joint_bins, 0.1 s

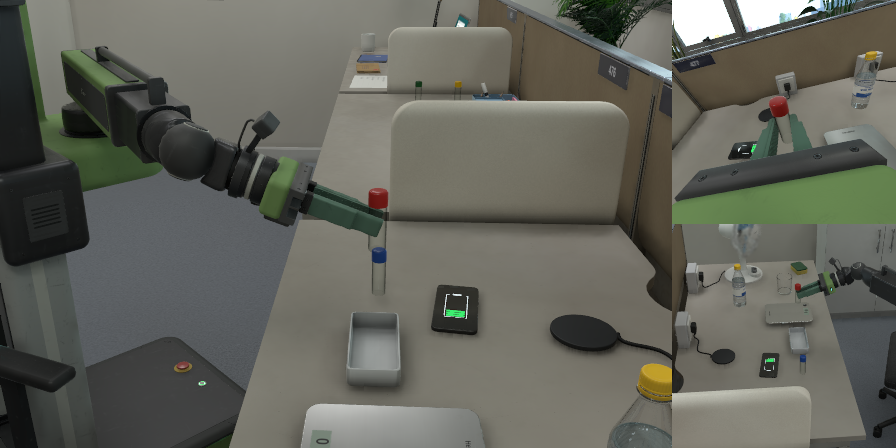R joints 103 124 65 -60 103, 79 -797 231, 66 -66 -36, -71 -71 0, 21. Torso joints 573. Camera -510 -1401 569, 61 70 -38, 75 -66 -1

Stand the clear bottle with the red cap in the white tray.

128 128 128 128 128 40 120
